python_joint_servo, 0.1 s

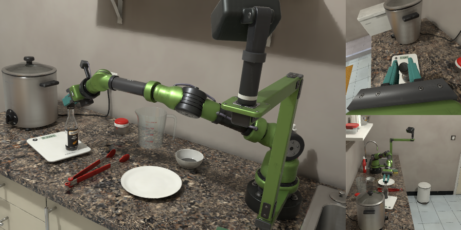R joints -41 67 -65 48 -129 -37 28, 727 148 210, 82 -16 -55, -20 -98 -1, 27. Camera -173 999 625, 46 -82 -35, -86 -51 8
arm.servo_j([-0.710, 1.173, -1.128, 0.844, -2.248, -0.652, 0.487])
arm.gripper.move(0.027)

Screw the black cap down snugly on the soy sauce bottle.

arm.servo_j([-0.684, 1.276, -1.253, 0.669, -2.279, -0.865, 0.853])
arm.gripper.move(0.000)
